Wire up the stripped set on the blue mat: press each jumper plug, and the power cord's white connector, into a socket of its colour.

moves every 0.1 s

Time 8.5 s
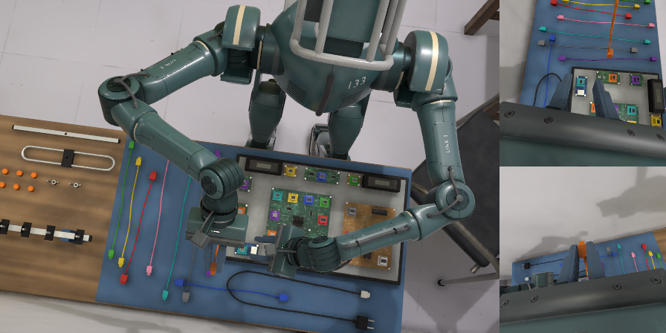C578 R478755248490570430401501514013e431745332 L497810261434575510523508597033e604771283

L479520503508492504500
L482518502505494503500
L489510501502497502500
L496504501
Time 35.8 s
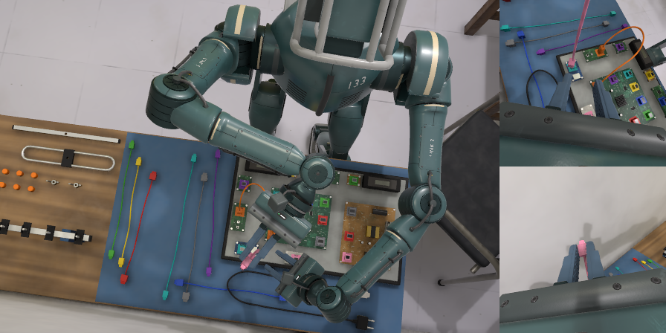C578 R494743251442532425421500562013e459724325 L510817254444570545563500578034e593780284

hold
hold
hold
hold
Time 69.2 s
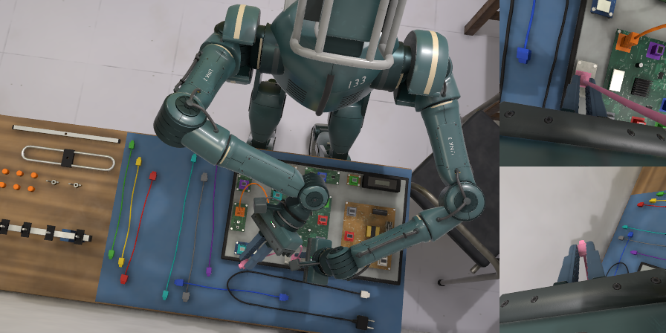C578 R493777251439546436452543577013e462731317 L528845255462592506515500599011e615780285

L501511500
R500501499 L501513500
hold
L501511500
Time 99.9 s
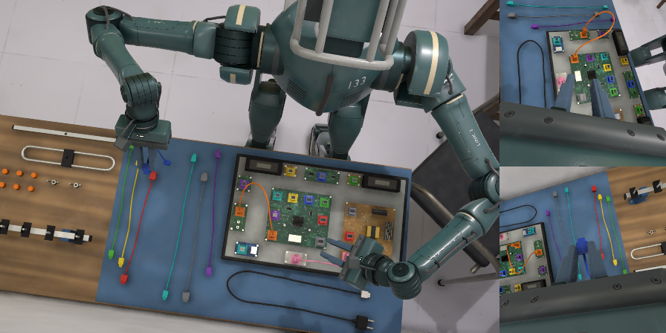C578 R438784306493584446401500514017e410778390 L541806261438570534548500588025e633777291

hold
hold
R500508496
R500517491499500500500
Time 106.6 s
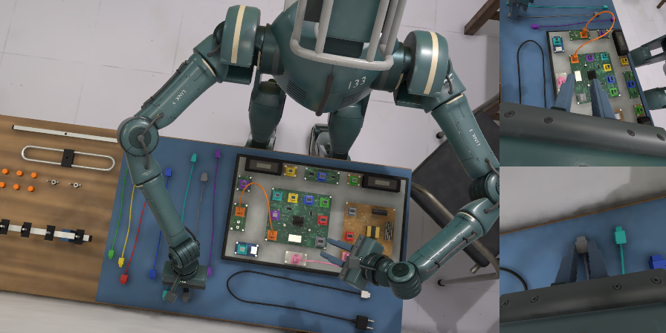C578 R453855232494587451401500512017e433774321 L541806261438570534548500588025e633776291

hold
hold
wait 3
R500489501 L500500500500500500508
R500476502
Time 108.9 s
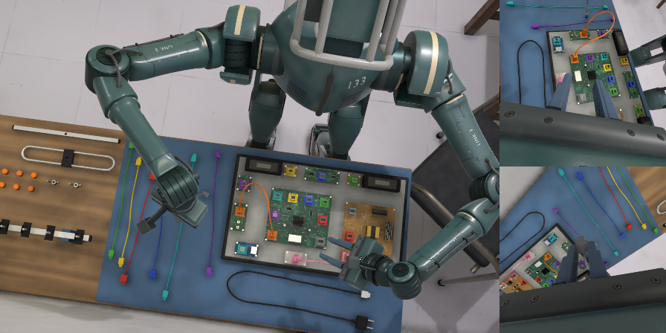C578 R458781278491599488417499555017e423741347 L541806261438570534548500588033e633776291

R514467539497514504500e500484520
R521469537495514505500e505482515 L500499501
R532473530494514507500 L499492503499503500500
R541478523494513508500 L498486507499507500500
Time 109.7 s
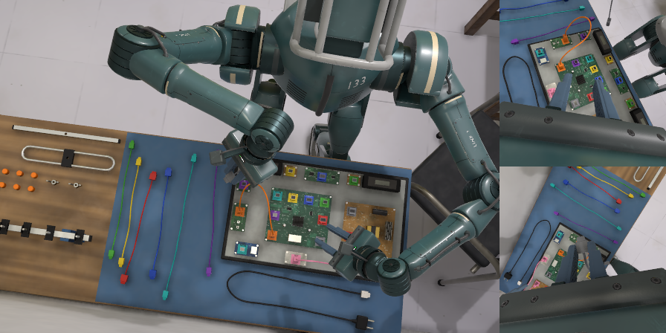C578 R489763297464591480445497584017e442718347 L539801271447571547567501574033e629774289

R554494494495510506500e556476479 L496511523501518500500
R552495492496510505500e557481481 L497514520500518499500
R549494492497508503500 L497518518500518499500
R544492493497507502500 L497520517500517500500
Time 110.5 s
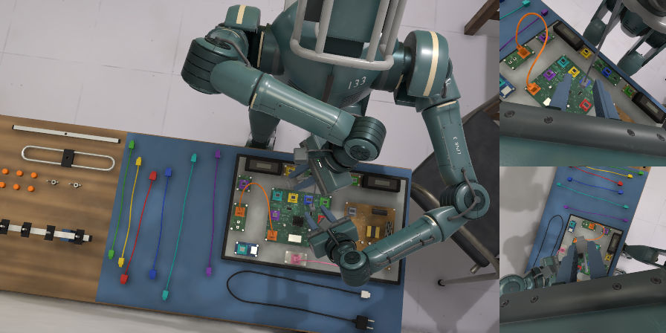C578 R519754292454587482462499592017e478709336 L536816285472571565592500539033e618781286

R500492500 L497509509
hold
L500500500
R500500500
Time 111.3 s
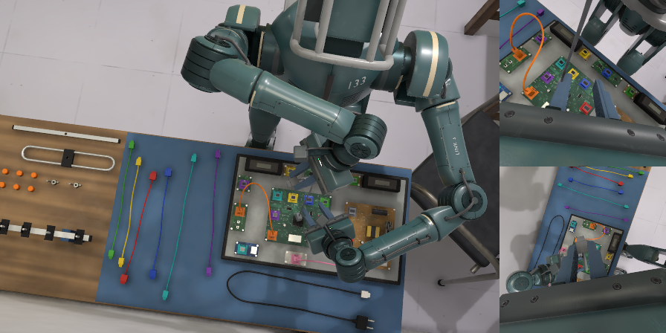C578 R519752292454587481462500592017e478708337 L535817287473571565593500538033e617782286

hold
hold
hold
hold
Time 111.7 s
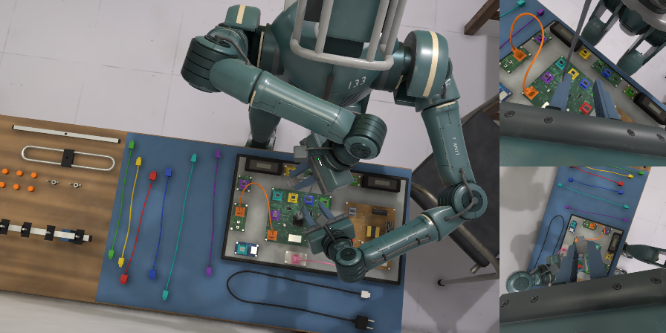C578 R519752292454587481462500592017e478708337 L535817287473571565593500538033e617782286

hold
hold
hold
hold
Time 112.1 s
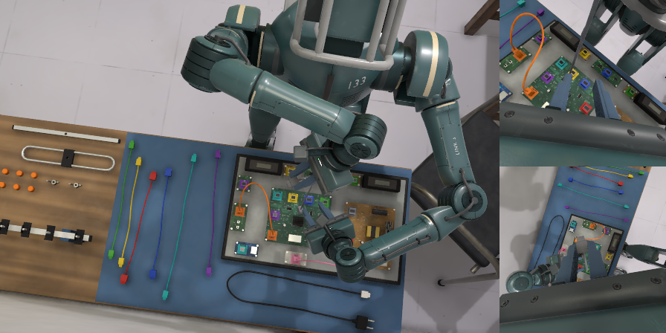C578 R519752292454587481462500592017e478708337 L535817287473571565593500538033e617782286

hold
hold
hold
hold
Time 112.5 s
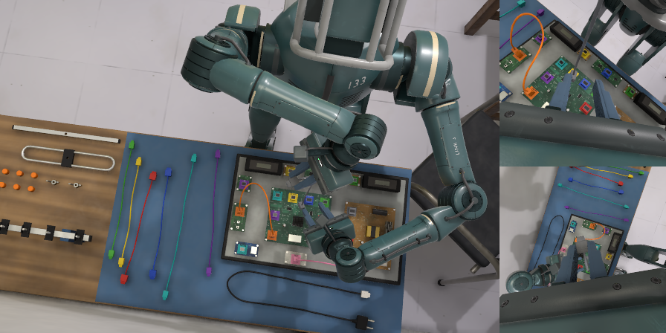C578 R519752292454587481462500592017e478708337 L535817287473571565593500538033e617782286

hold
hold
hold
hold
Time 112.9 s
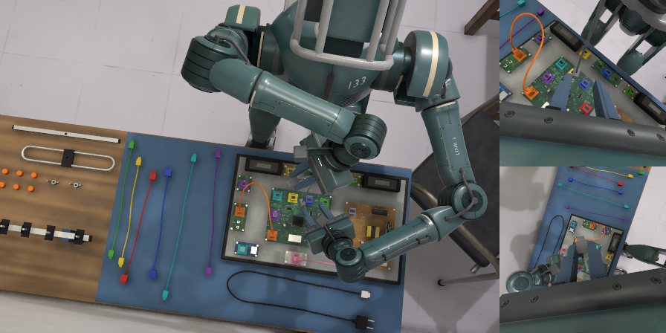C578 R519752292454587481462500592017e478708337 L535817287473571565593500538033e617782286

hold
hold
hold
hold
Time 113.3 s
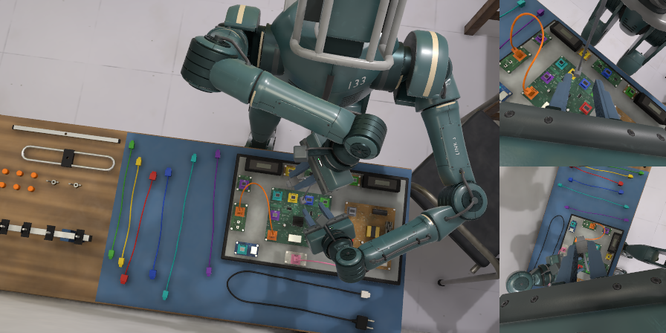C578 R519752292454587481462500592017e478708337 L535817287473571565593500538033e617782286

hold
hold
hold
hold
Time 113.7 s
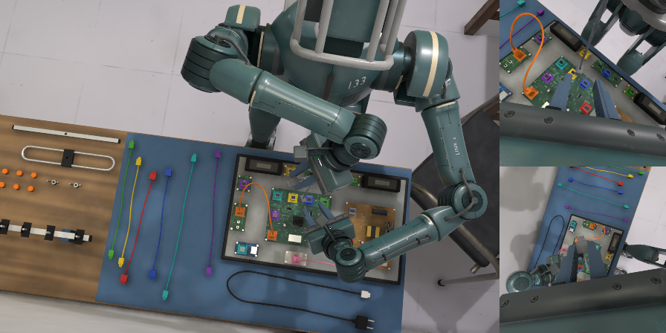C578 R519752292454587481462500592017e478708337 L535817287473571565593500538033e617782286

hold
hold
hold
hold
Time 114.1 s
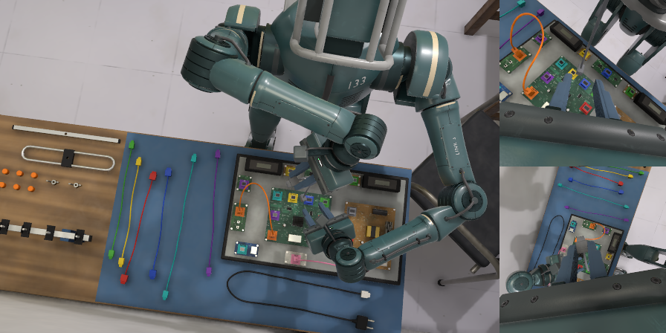C578 R519752292454587481462500592017e478708337 L535817287473571565593500538033e617782286

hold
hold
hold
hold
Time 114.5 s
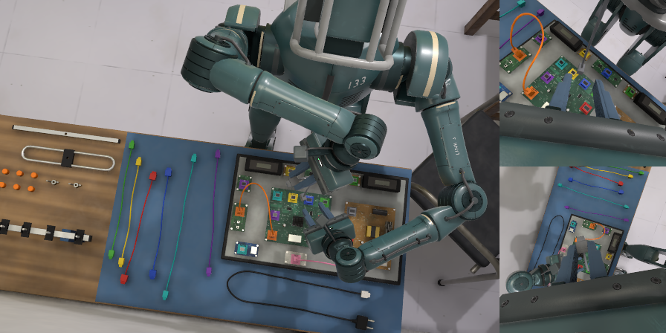C578 R519752292454587481462500592017e478708337 L535817287473571565593500538033e617782286

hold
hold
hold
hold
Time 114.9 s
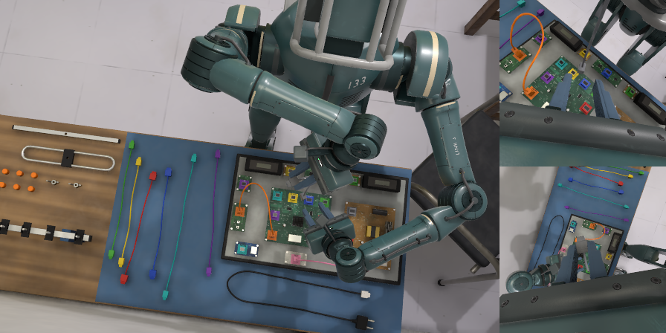C578 R519752292454587481462500592017e478708337 L535817287473571565593500538033e617782286

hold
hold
L498506504499502503500
L495512509498504506500
L493517514499503505500
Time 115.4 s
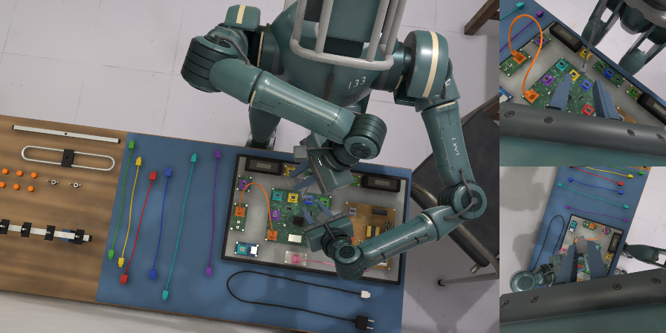C578 R519752292454587481462500592017e478708337 L535819288472571565594504535033e618784286

L493517515499502503500
L493517515
L494514513
L495512511
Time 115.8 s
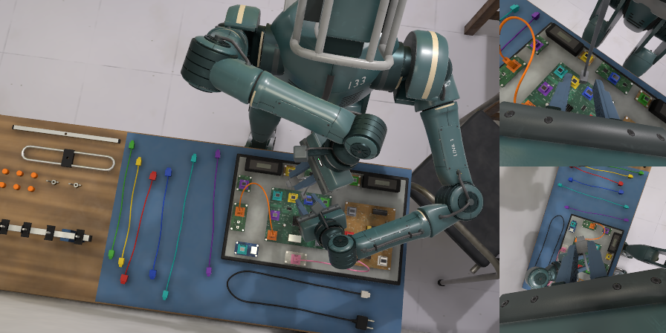C578 R519752292454587481462500592017e478708337 L532826294472570565594507533033e618788287

L497509508
L498505504
hold
L500500500
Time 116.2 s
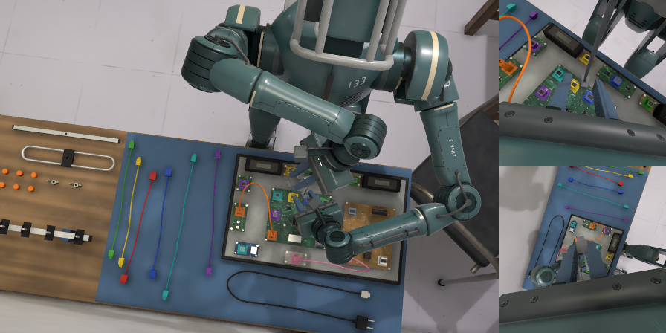C578 R519752292454587481462500592017e478708337 L531828297472571565594507533033e617790287

hold
L500500500500500500466
L500499501
hold
L500499501
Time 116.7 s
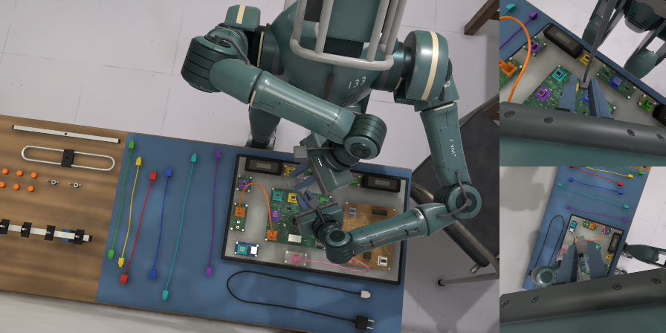C578 R519752292454587481462500592017e478708337 L531828297472571565594507533014e618790287

hold
hold
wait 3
R502507496498502499500 L505498499500497499500
R504515491495505497500e502501499 L511496499500494499500e516493503
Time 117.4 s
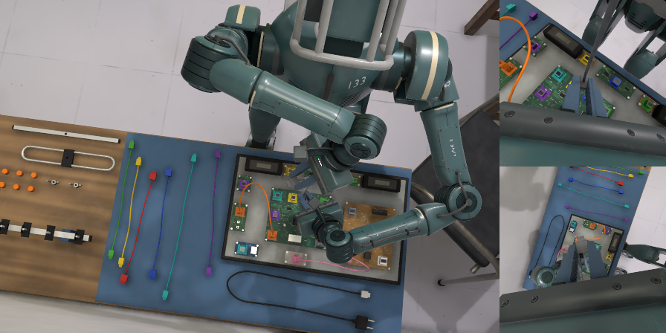C578 R519753292455587481462500593017e478709336 L531828297471571565594507534011e618790287

R506520488492507494500 L516494498500491498500
R507521488490509492500 L517494497500489498500
R507521488490511490500 L518494496500487498500
R507521488490512489500 L518495496500486499500
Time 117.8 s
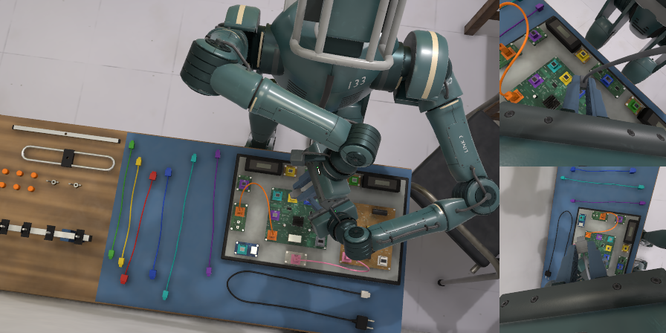C578 R521762287461589475476516596017e477709335 L538826296463572559587504548011e629787290

R508520489490512488500 L518496495501486499500
R508519489491512488500 L518498495501486499500
R507518489491513488500 L517499495501485500500
R507518489492513489500 L517499496501485500500
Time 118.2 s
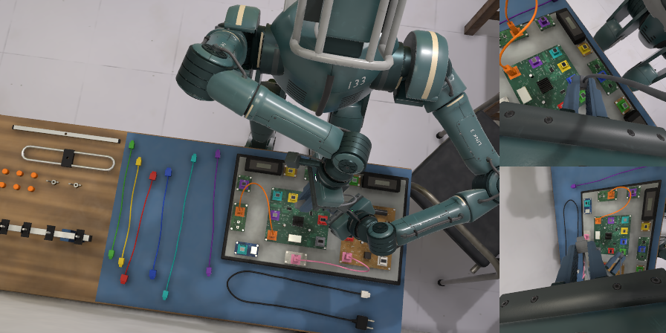C578 R525770282471591469497531595017e475711334 L546824294452571551575503566011e641786296

R507517489491513489500 L516500496501485500500
R507517489491513489500e501500499 L516501496501485500500
R507517488491513489500e501499500 L516502496501485500500
R507517489491512489500 L516502497501485499500
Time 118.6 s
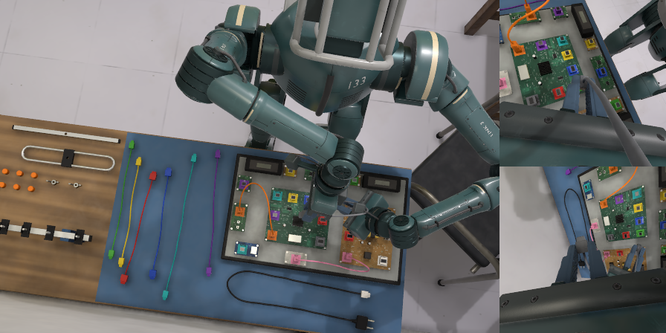C578 R528777277479590463521541589017e476711333 L552825292442571541559502581011e651785304

R507517488491512489500 L516504497500485499500
R505517488490513489500 L516505497500485500500
R504517487490513489500 L517507496500485501500
R502517487490512489500 L517508496500485503500
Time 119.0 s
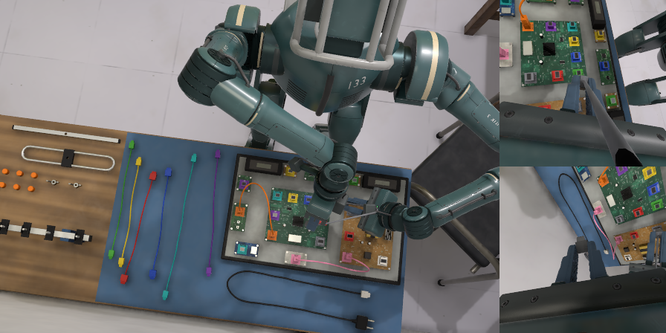C578 R532785273488588454543547577017e477712332 L559827291439574529541498591011e658783311

R500519486490512490500 L517509496499485505500
R498520485491513490500 L516510496499485507500
R496520484492513491500 L514511497498486510500
R495520484493512492500e510502497 L511512497498487512500
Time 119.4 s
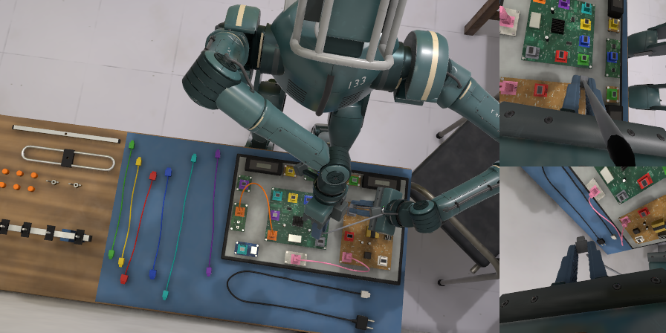C578 R536792268497584445561545565017e479713330 L565832289440578520524494597011e663783316

R493520485494510494500e511503496 L508513498496490514500
R491517485496509497500e509504495 L505512500495493515500
R488511488498507500500e506503496 L503506501
Re503501498
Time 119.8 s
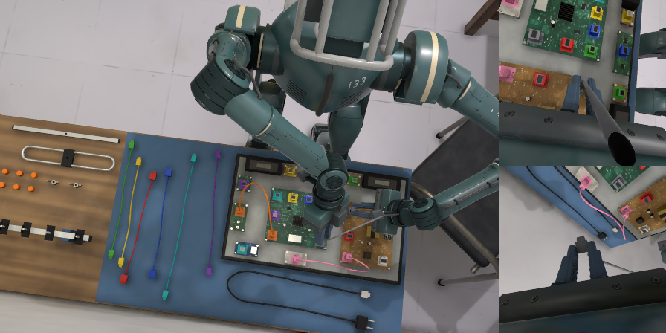C578 R538799265502581442570540559017e482714328 L567838288440579515517494598011e664784318

hold
hold
R490497497498503504500
R495492501498500504500
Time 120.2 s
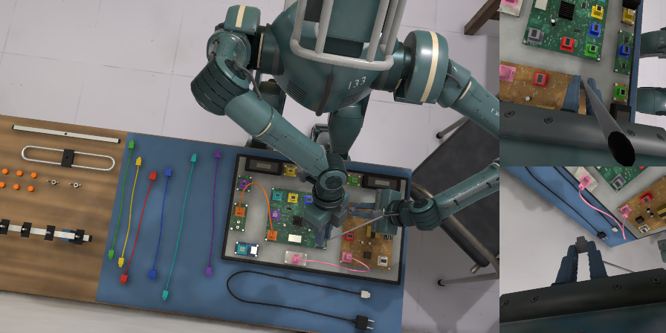C578 R539798266503581442570540559017e482714329 L567838288440578515517494598011e664784318

R501486506499497504500
R505483509499494503500
R508481513499491502500
R511481517499488502500
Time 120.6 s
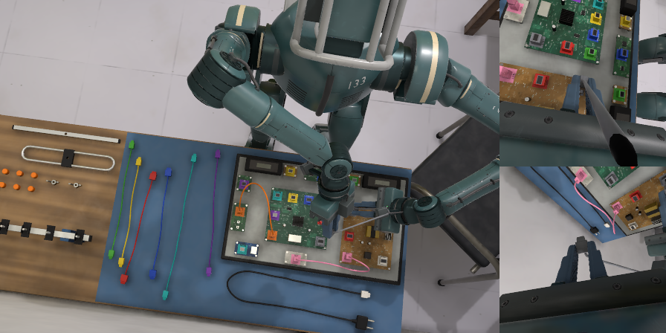C578 R543792271508581441562542566017e480712331 L567838289433574512515497599011e666784322

R512481520500486502500
R512482523500485501500
R511483526500483500500
R511485528500482500500
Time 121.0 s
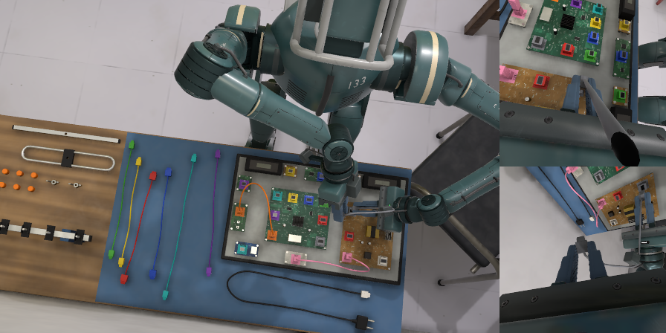C578 R548785280519580444547543577017e474710335 L567837289430570511514500599011e667784324

R510487529500481500500e481499507 L500500500500500501500
R508490530500481501500e481501507
R505493530500482500500e480503505
R503497529500484500500
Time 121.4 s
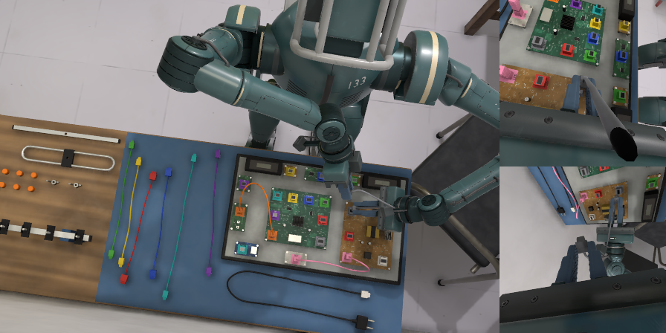C578 R551781291531580449527543586017e466711338 L567837289429570510514500599011e667784324

R502499526500486500500
R501501522500488500500
R500501517501491500500
R499501513501494500500
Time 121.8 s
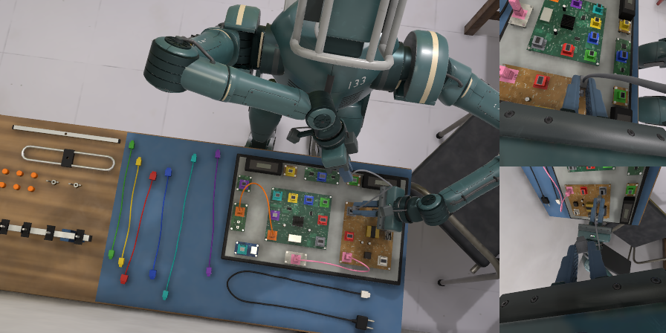C578 R552781301541580456510544589017e460712338 L567837289430570510514500599011e667784324

R500501508
R501501503500499500500
hold
R500500499
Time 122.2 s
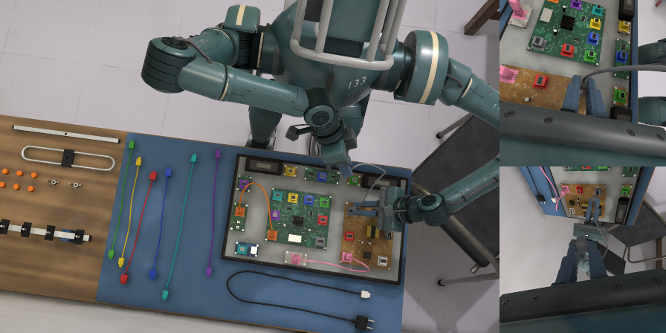C578 R552781304543580458507543590017e459713338 L567837289429570511514500599011e667784324

hold
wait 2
L500505499
L500510499
L500511499
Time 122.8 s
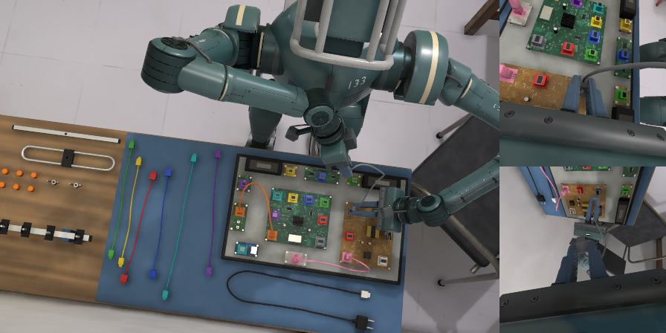C578 R552781303543580458507543590017e459713338 L567839288429570511514500599011e667785324

L500509499
L500507500
L500506500
L500506500
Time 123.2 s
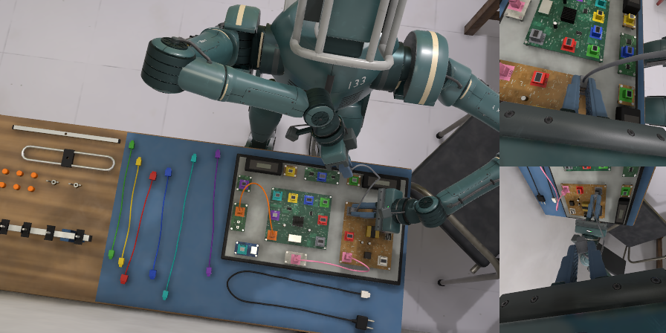C578 R552781303543580458507543590017e459713338 L567842288429570510514500599011e667786324

L500506500
L500506500
L501508500
L501509500
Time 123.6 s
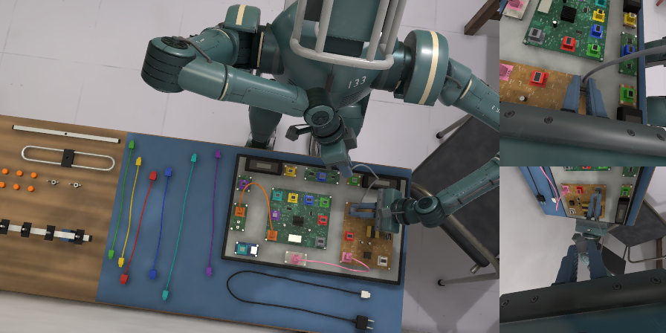C578 R552781304543580458507543590017e459713338 L567843288428569510515500599011e667786324

L501511500
L501512500
L501514501
hold
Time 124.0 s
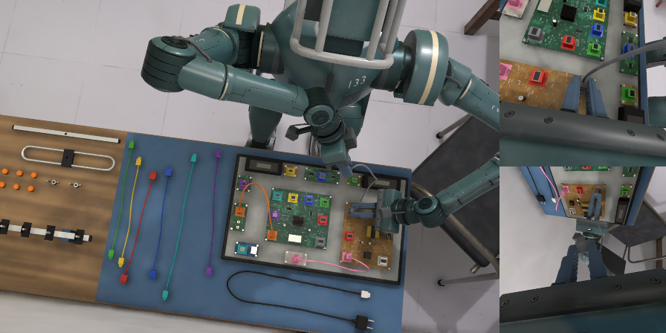C578 R552781304543580458507543590017e459713338 L567845288428568510514500599011e667787324

hold
L500505500500500499500
L500501500500500500500
L499499500
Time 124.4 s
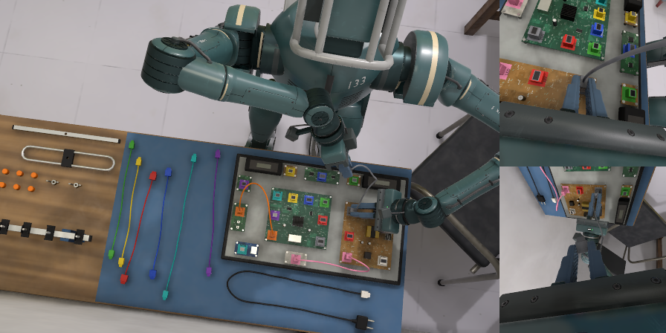C578 R552781303543580458507543590017e459713338 L567845288428568510514500599011e667787324

hold
hold
L499499500500500500515
hold
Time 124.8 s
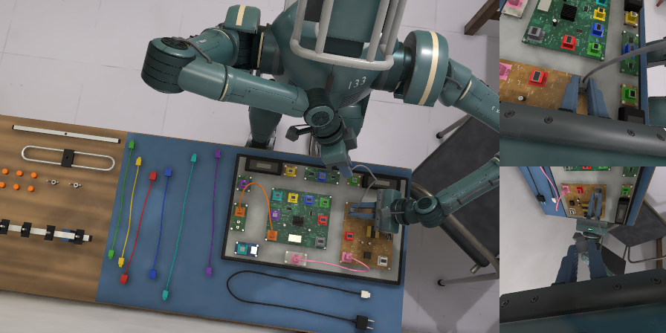C578 R552781303543580458507543590017e459713338 L567844288428569510514500599014e667787324

L500500500
hold
hold
hold
L501499500
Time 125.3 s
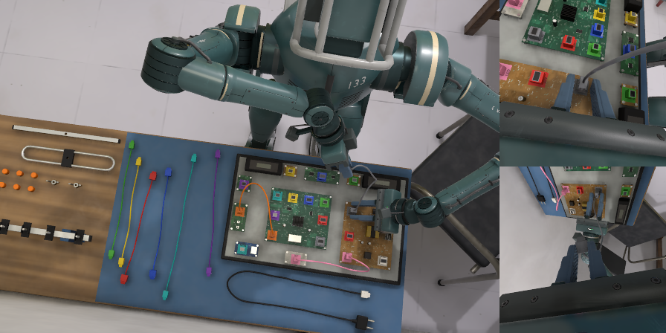C578 R552781303543580458507543590017e459713338 L567844288428569510514500599026e667787324

L507492499
R500501499 L515482498
R499506493500503499500 L523473497
R498512485500508498500 L527467497
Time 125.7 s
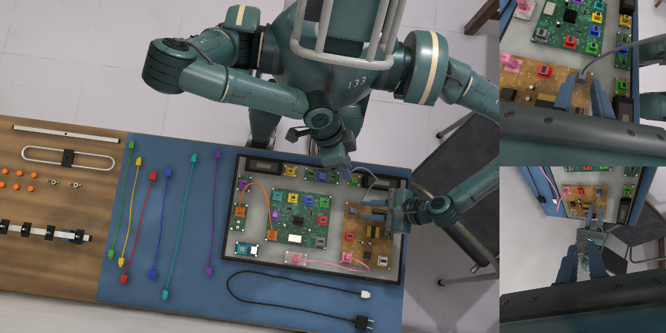C578 R552783302542580457510543590017e459713337 L574836287428569510514500599026e669783328

R498516480499512497500 L523463499
R498517478498515496500 L517461501
R498518478497517495500e525491501 L512465499
R497518479496518493500 L509472496
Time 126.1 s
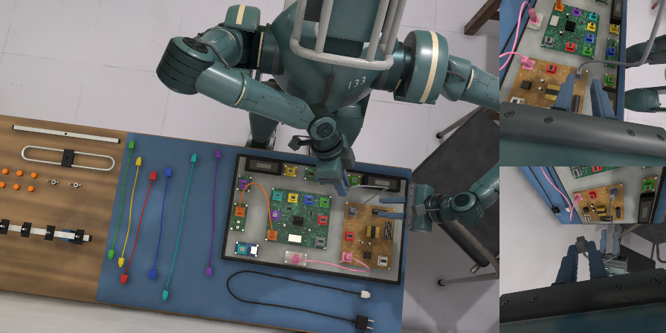C578 R551790293536576447532544584017e467711337 L581821287428569510514501599026e673778335

R497518480496518492500 L505484496500500501500
R497517482495518492500 L501494498
R497518483495518492500
R498517485494518491500
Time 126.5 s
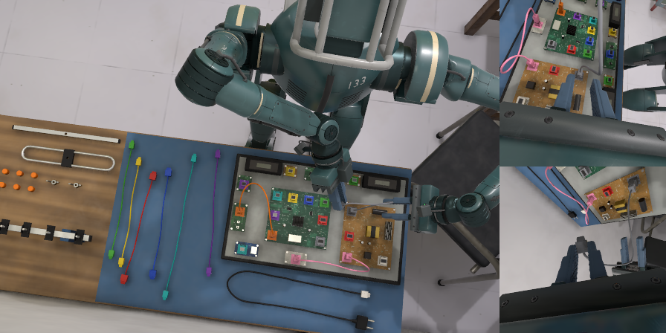C578 R549797285529569433557544570017e475712332 L582818286428568510514501599026e673777336

R498517485494517490500
R498517486495517490500
R497518486495517490500e520518480
R497519486496517491500
